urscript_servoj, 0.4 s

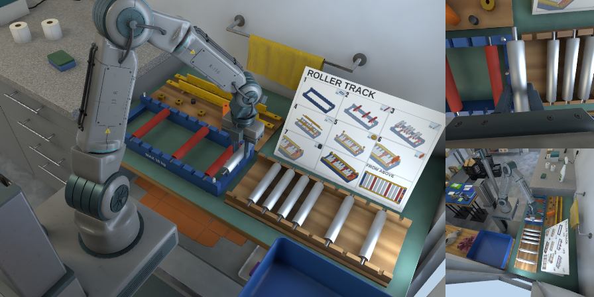R joints -10 21 -37 121 19 43 -40, 447 -148 116, 1 0 -100, 3 -100 0, 27. Torso joints 475. Base. Camera -247 -539 912, 59 39 -70, 56 -83 1
servoj([-0.1792, 0.3738, -0.6393, 2.1041, 0.3286, 0.7522, -0.6940])
rq_move(193)
set_torso([0.475])
set_base([0.000, 0.000, 0.0000])

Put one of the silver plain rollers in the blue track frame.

servoj([-0.4352, 0.2750, -0.6296, 2.1576, 0.2308, 0.7736, -0.3597])
rq_move(255)
